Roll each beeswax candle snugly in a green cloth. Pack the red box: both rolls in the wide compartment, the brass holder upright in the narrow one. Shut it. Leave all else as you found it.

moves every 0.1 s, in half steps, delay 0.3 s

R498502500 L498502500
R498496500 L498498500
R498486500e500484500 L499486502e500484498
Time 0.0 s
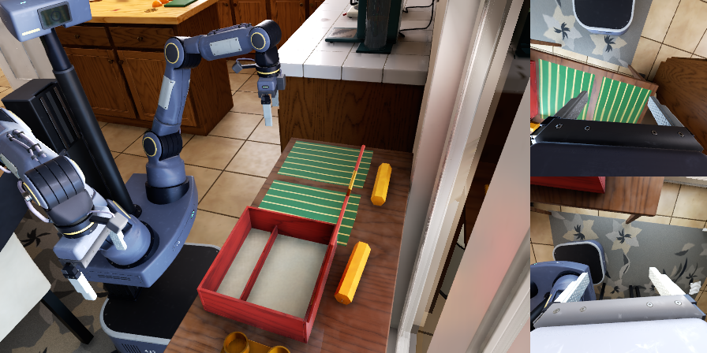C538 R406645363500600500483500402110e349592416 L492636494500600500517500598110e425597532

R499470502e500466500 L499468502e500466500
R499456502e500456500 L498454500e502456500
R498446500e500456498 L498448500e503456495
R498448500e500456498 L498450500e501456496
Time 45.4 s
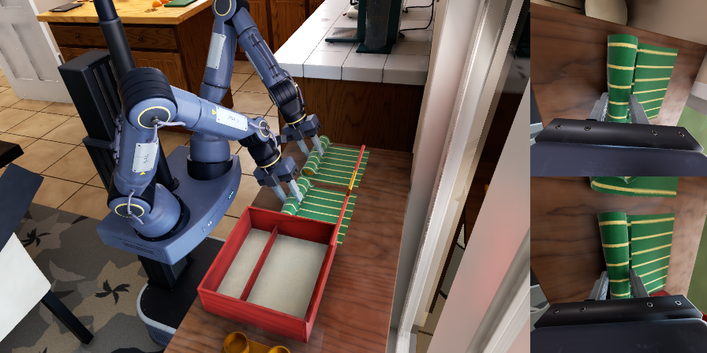C538 R503676440530594488588467465037e439576403 L525675494531594489588467466037e469574550

R508502498533498576500 L507506496530500577500
R505502497530498569500 L506506499530500569500
R503502497522500556516 L504506499525500558516
R500502498512500532500 L500504500515500533500
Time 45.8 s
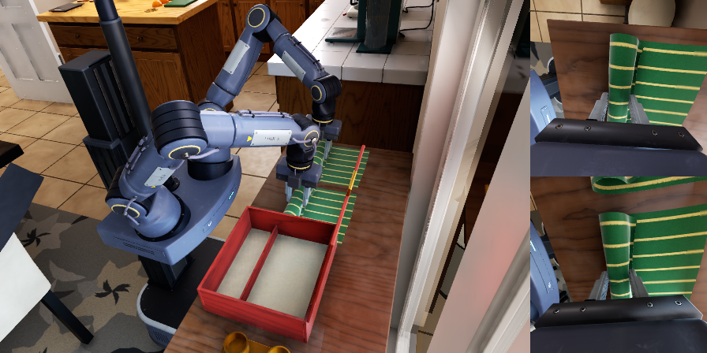C538 R506675439478597509590524464036e456592396 L527675492478597508590524464037e495590545

hold
L496500501502500500500
hold
R500502498500500500500 L500502500
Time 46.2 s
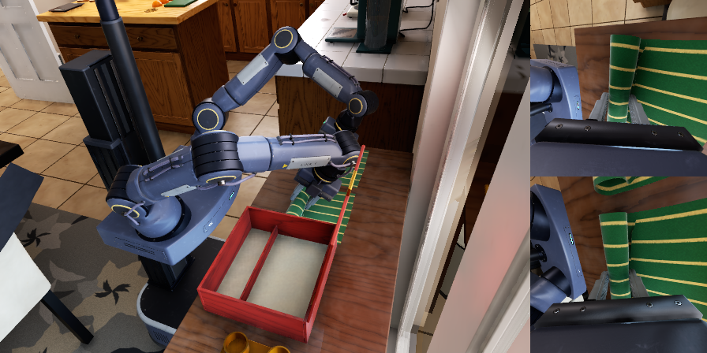C538 R507676439452586519580551469048e465604397 L527676492452586518579552468048e507601537

R500502498500500498500 L500502500500500498500
R500498500491500482500 L500498498493500481500
R500492500484500459500 L500492498484500459500e449448542
R498488500475500440500e424414494 L496488501477500440500e414424561
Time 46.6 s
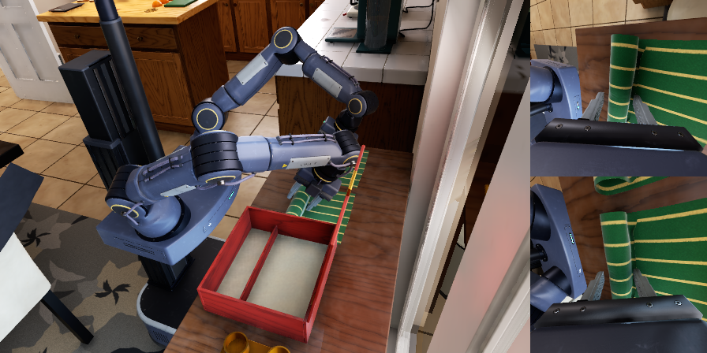C538 R507676439453586519580551469052e465604397 L527676492452586519580551468053e507600537

R496490499471500427500 L496490501471500427500
R494498500468500423500 L496498501468500423500
R494506500468502423500 L496506501468500423500
R498514500472500431500 L496514501472500431500
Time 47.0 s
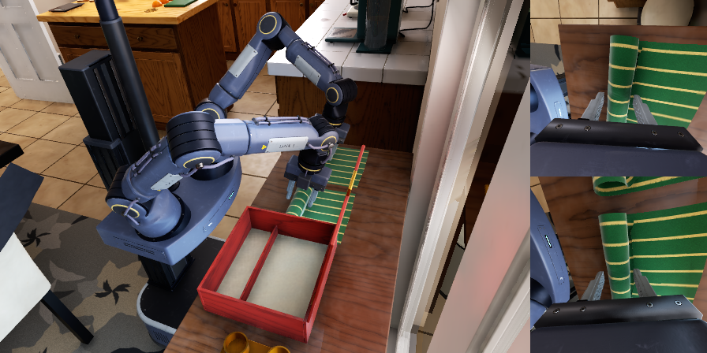C538 R507674439490599504592510463052e451588397 L527674492490599505592511463053e490586548

R500514500480498443481 L499514496476500444481
R500510502489498464500 L499510494483502465500
R499504502497500486500
hold
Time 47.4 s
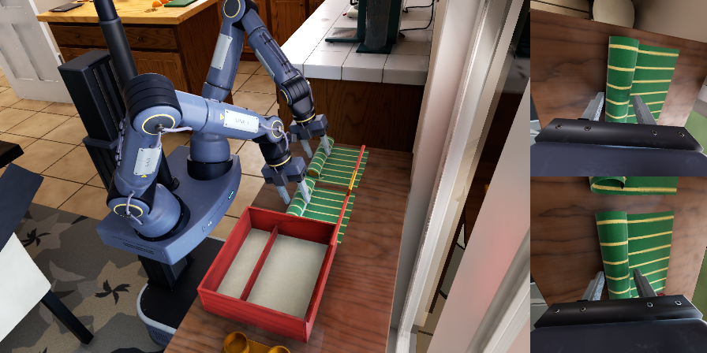C538 R506676439539591484584458467052e438575407 L527676493539591486585459467053e469574550

R500502498
L498502499
R500502498500500502500 L500502498500500502500
R501500498507500519500 L504502499509498518496
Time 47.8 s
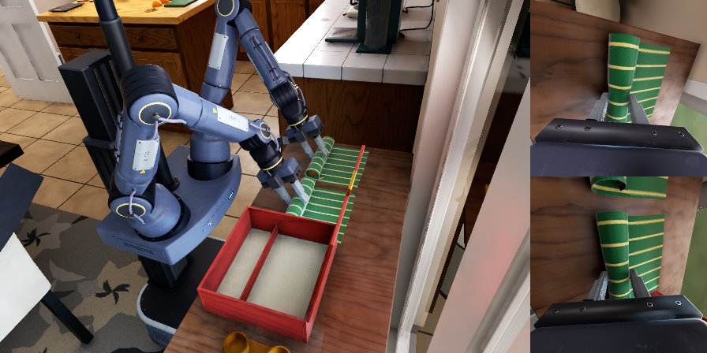C538 R506676439544588483582453467036e437574408 L527676492544588483582453467037e467573550

R505500497514502540496 L508500498518498539500
R511500495523502560500e550550446 L509502494523500560500
R511500495531500573500 L510502491527500574500
R511502495533498576500 L508502492530500579500
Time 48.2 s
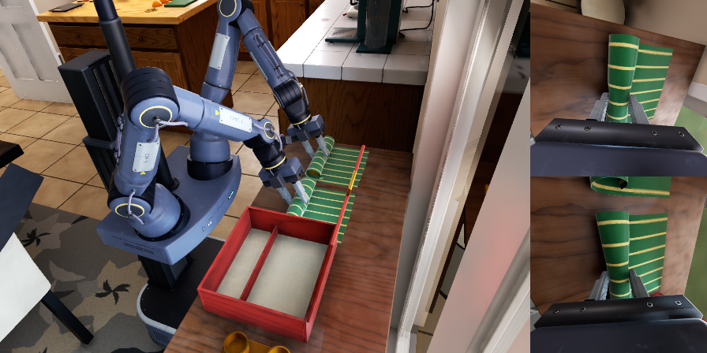C538 R507676438531594487587466465036e440577405 L528675492532594489588466466036e472575550

R511502495533498576500 L509504494532502579500
R507504496529498567500 L507504496527502567500
R505504497522500556516 L508504498524500554516
R502502500513500534500 L502502500514498532500
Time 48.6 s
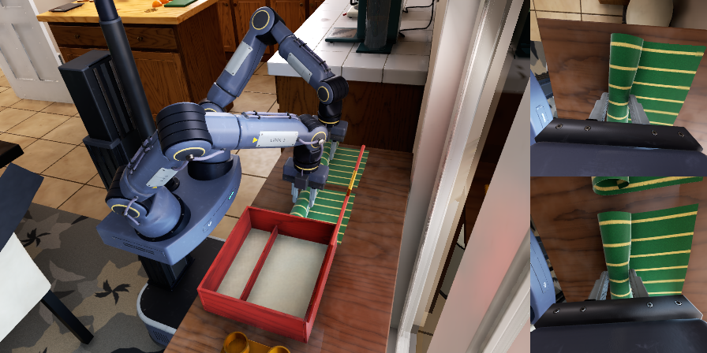C538 R510675437478597509590524464036e458594397 L531675491477597509590525464037e498592543

L498502500507500511500
L497502503502500501500
L498502500
hold
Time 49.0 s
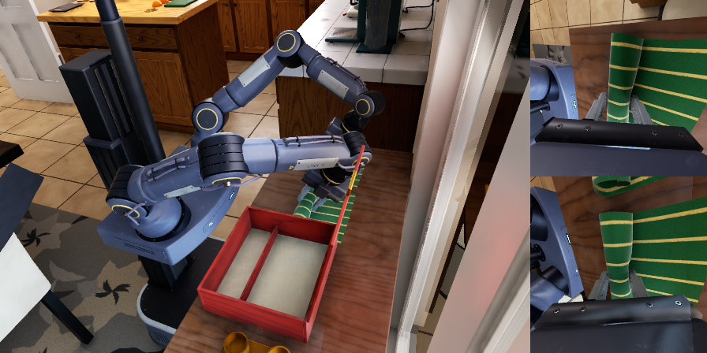C538 R511676437452586520580552469045e468607399 L532676490452586519580552468053e509602534

R498500499500500498500 L500500500499500496500
R500496498491500482500 L500498500493500479500
R501492498484500459500 L500492498484500459500
R498490500474500438500 L496488499475500440500
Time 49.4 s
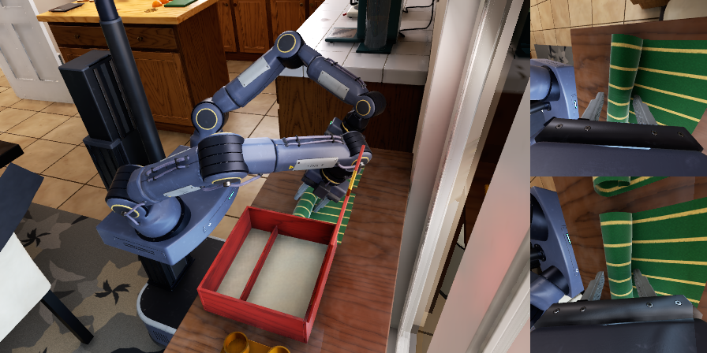C538 R511676437453586519580551469052e468606399 L532676490452586519580551468053e509602534

R494490501472500429500 L496490501472500429500
R494498500468500423500e404408512 L496498501468500423500
R496508499468502421500 L496506501468500421500
R498514500472500431500 L498512499472500431500
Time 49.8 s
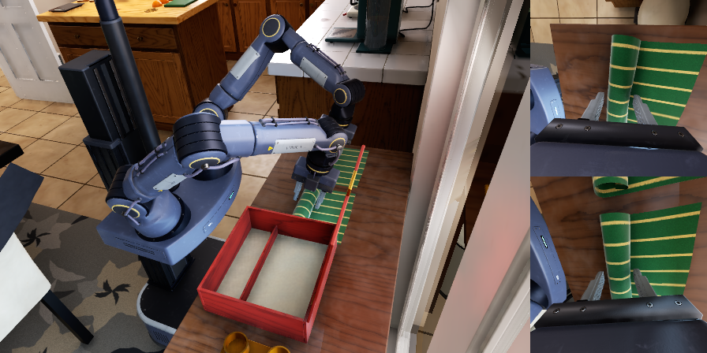C538 R511674437490599504592511463052e453589399 L532674490490599505592511463053e493587545

R499512502480498443481 L497514497476500444481
R500510502489498466500 L499510494484502467500
L497504495
hold
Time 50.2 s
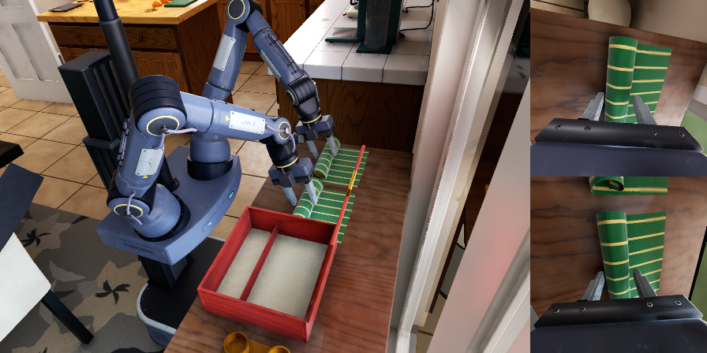C538 R511675437535593485586462466052e441578404 L532675491535593487586463466053e475576549

hold
hold
R498502499500500502500 L500502500502500501496
R501502496507502519496 L504502499509498518500
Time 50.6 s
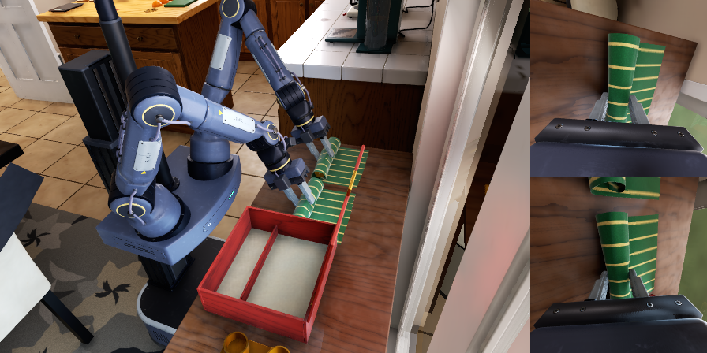C538 R511676437544588483582453467037e439575408 L532676490544588482582453467037e471574548

R505500495514502540500 L508502498516498539500e553530507
R511500495523500558500 L511502493523500558500e588550499
R512500497531500573500 L511500493529500573500e616570477
R512502497534498578500 L509502494530502579500
R509502496534498578500 L509504494530502579500
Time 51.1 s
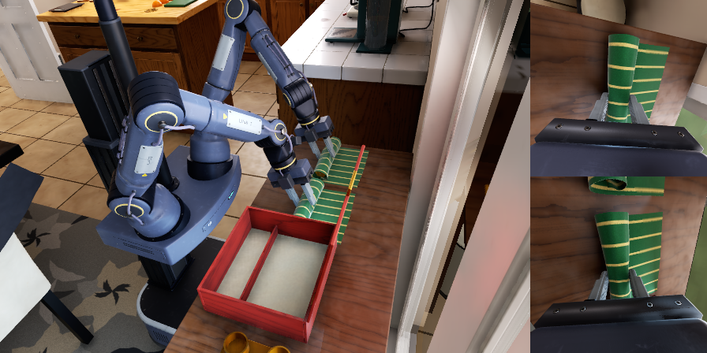C538 R512675436526596489589472464036e445581402 L533675490526596490589472465037e481580549

R507504496527498567500 L507506496528500569500
R505504497522500554516 L505506497524500556516
R501502498512500532500 L502504500516500533500
R498502499505500513500
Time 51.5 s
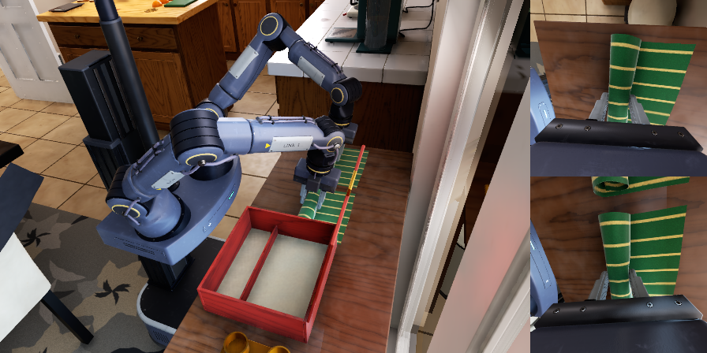C538 R515675435471595512588532465036e465601400 L536675489471595511588531465037e506598536

hold
L498500500
hold
hold
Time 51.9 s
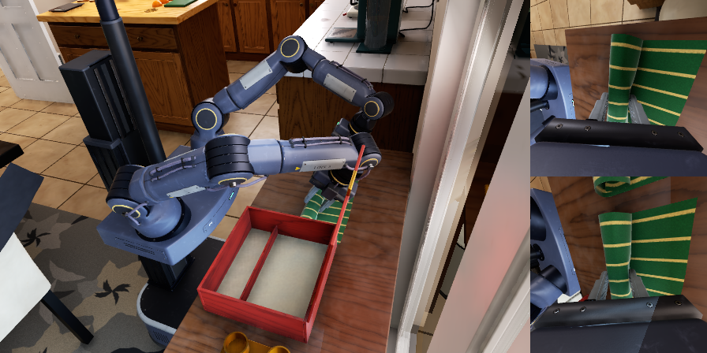C538 R516676435452586520580552469039e470609402 L537676488452585519579552468042e511605530

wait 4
L498500500
hold
hold
L498500500
hold
